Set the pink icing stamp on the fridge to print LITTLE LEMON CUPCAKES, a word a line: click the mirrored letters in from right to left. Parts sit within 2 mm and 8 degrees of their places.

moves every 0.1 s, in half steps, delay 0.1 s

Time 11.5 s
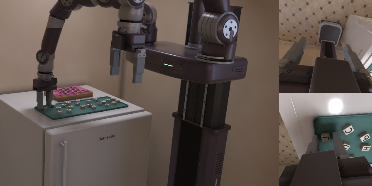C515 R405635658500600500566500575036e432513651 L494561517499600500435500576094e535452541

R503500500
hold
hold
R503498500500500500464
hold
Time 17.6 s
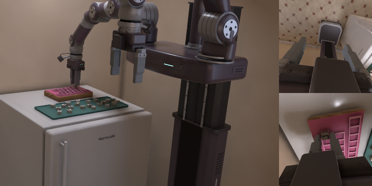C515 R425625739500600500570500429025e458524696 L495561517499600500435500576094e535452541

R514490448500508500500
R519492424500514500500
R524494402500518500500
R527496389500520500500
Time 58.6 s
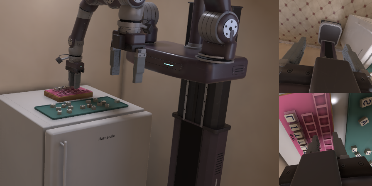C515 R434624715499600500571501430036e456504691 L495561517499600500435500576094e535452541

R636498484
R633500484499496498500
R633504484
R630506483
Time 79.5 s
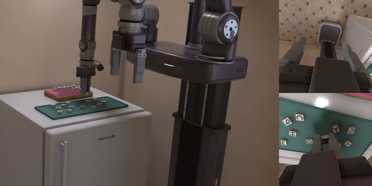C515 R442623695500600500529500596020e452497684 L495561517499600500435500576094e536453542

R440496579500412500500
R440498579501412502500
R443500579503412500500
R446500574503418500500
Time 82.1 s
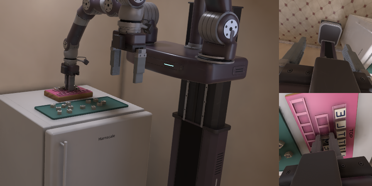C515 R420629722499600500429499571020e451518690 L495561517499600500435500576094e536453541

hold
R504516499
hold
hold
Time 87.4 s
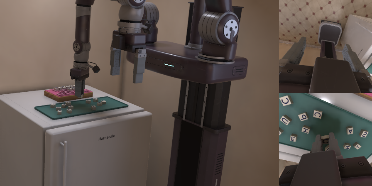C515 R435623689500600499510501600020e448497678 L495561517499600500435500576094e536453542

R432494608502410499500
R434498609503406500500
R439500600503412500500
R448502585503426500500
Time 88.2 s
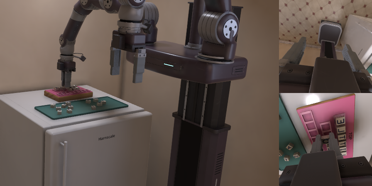C515 R416624718500600499430501572020e449513687 L495561517499600500435500576094e536453541

hold
hold
hold
R500508497
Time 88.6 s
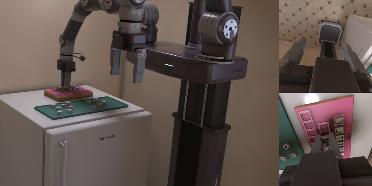C515 R416624718500600500430500571020e449513687 L495561517499600500435500576094e536453541

R502516496
R503516498
R502512499
R502510499
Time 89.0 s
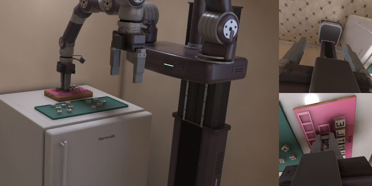C515 R416628718500600500430500571020e448516687 L495561517499600500435500576094e536453541

R502508499
R502506499
R502504499
hold
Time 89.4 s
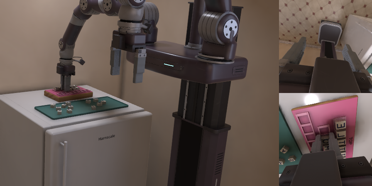C515 R416629718500600500430500571020e448518687 L495561517499600500435500576094e536453541

hold
R502506499
R502510499
R502514499
R502514499
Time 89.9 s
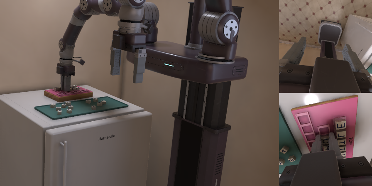C515 R416629718500600500430500571020e448519687 L495561517499600500435500576094e536453541

R502516499
hold
hold
R502512499
R502508499
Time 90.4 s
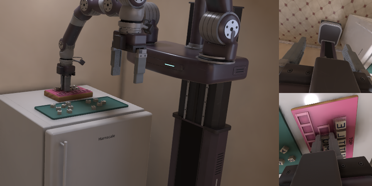C515 R416629718500600500430500571020e448519687 L495561517499600500435500576094e536453541

R502504499
R502502499500500500510
R502500499501500502508
hold
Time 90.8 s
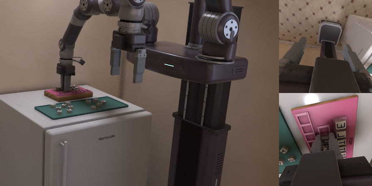C515 R416629718500600500430500571029e448518687 L495561517499600500435500576094e536453542

hold
R503494498
R503480498
R503468498500502500497
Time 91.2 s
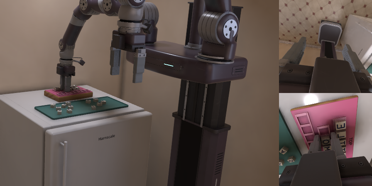C515 R416629718500600500430500571028e448517687 L495561517499600500435500576094e536453541

R511470494500510500500
R524482486499520498500
R546490474500538500500
R565492463498556501500
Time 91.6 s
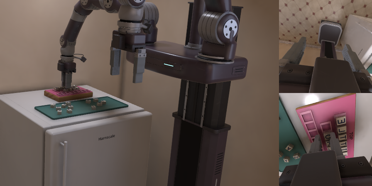C515 R419624716500600500437500578025e449509687 L495561517499600500435500576094e536453541

R583494454498572501500
R593496446500582500500
R598498443499588498500
R598500443497588500500
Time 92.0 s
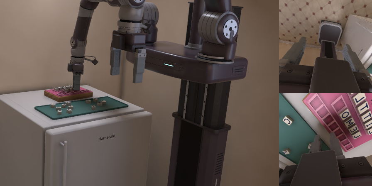C515 R436624706500600501486499599025e455500687 L495561517499600500435500576094e536453541

R599504444497588500500
R596506444500586500500
R585508450500574500500
R570508459499560498500
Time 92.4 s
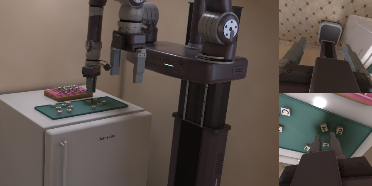C515 R456625695500600501546499589025e461497689 L495561517499600500435500576094e536453541

R549508471497542500500
R529506482500526500500
R514504492500512500500
hold
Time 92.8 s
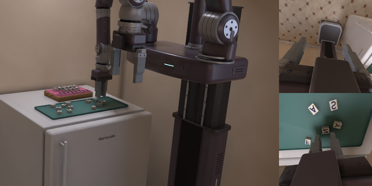C515 R465626689500600500569500573025e464499691 L495561517499600500435500576094e536453542

R502498499
R502498499500500500500
hold
R502500499
R502512499
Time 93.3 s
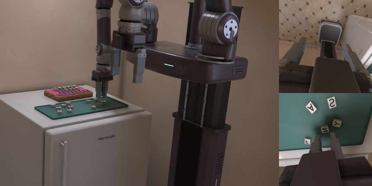C515 R465627689500600500569500572025e464499691 L495561517499600500435500576094e536453542

R502526499
R502536499
R502536499
R502526499
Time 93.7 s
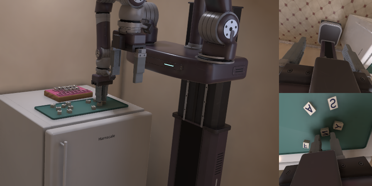C515 R465633689500600500569500572025e463506692 L495561517499600500435500576094e536453542

R502516499500502500500
hold
hold
hold
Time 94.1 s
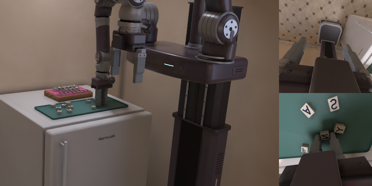C515 R465635689500600500570500572025e463508692 L495561517499600500435500576094e536453541

R502498499500500500475
hold
hold
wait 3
R503478498
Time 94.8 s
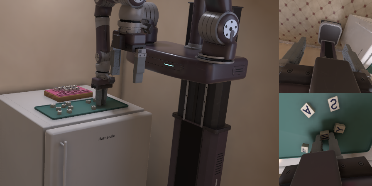C515 R465635689500600500570500572020e463508692 L495561517499600500435500576094e536453541

R502462499
R494466502
R487482506
R482494507
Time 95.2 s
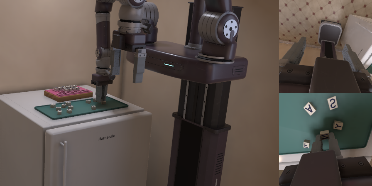C515 R464630690500600500570500572020e463502691 L495561517499600500435500576094e536453541

R485500507
R492514503
R499526498
R502526499
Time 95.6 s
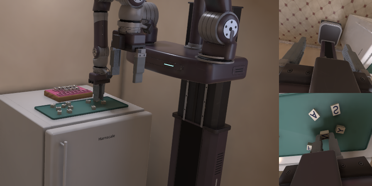C515 R461632691501600500570500572020e461505691 L495561517499600500435500576094e536453542

R502518499
R502508499
R502504499500500500510
hold
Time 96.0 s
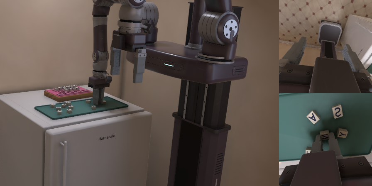C515 R461636691500600500570500572030e461508691 L495561517499600500435500576094e536453541

hold
hold
R497498505
R490498510
R489498512
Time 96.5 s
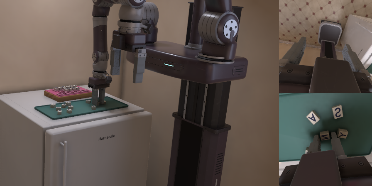C515 R461636692500600500570500572030e461508691 L495561517499600500435500576094e536453541

R491498507
hold
hold
hold
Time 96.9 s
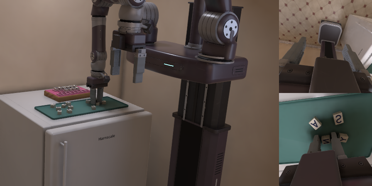C515 R459636693500600500570500572030e460508691 L495561517499600500435500576094e536453541

R503498500501500502470
hold
hold
hold
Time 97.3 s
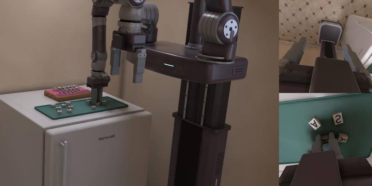C515 R459636693500600500570500572020e460508691 L495561517499600500435500576094e536453541

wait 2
R502476499
R500456500500498500500
R490448503500488500500
R476452509499474498500
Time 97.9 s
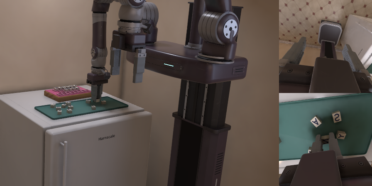C515 R458629693500600500567500574020e461502690 L495561517499600500435500576094e536453541

R449464523499452498500e488474476 Le500498500
R425476534500428500500e477492477
R404486543500408500500e466506483
R392492548500396500500e462524487 Le500500500
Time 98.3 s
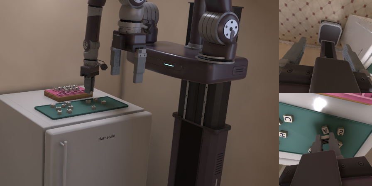C515 R444623700500600500525500597020e457499686 L495561517499600500435500576094e536453542

R385496551501392502500
R388498549501392502500
R403502542501406502500
R421502535501422502500
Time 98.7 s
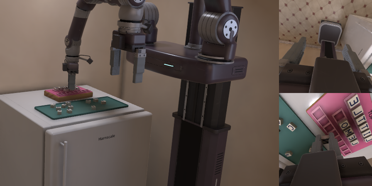C515 R419624711501600499447501585020e449508684 L494561517499600500435500576094e536453541

R446502525501446502500
R468502515501466502500
R488500507
R497498502501496502500
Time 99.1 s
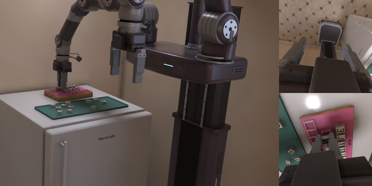C515 R412624714501600500430501571020e447514684 L495561517499600500435500576094e536453541

hold
hold
R503508498
R503516498
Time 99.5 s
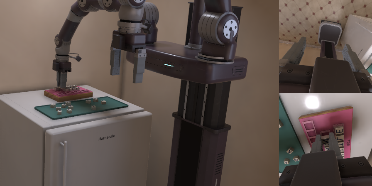C515 R412625714500600500430500571020e446515684 L495561517499600500435500576094e536453541

R502518499
R503512500
R503510500
R502508499
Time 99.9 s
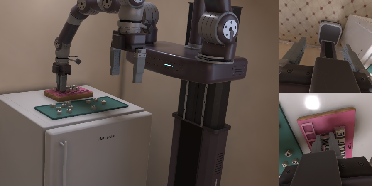C515 R412629714500600500430500571020e446518684 L495561517499600500435500576094e536453541

R502506499
hold
hold
hold
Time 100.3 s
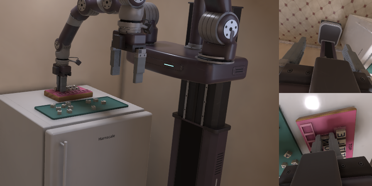C515 R412629714500600500430500572020e446519684 L495561517499600500435500576094e536453541

R503506498
R503510498
R503514498
R503516498
R502516499
hold
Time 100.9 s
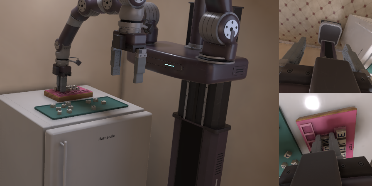C515 R412629714500600500430500572020e446520684 L495561517499600500435500576094e536453541

hold
hold
R502512499
R502508499
R502504499
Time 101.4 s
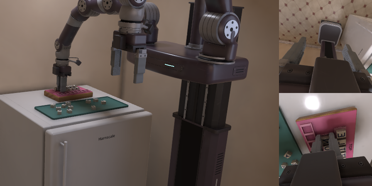C515 R412629714500600500430500572020e446520684 L495561517499600500435500576094e536453541

R502502499500498500510
R502500499500498500508
R502500499501500502500
hold
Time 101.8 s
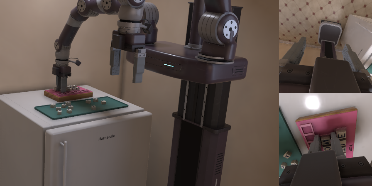C515 R412630714500600500430500571028e446519684 L494561517499600500435500576094e536453541

R503494498
R503480498
R503466498500502500497
R505468493500510500500
